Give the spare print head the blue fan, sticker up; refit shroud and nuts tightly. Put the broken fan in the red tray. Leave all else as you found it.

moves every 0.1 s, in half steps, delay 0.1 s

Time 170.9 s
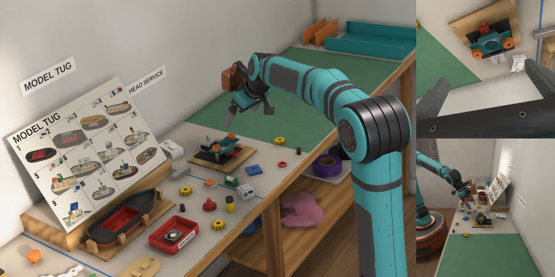C530 R502726670463583541427501431110

done
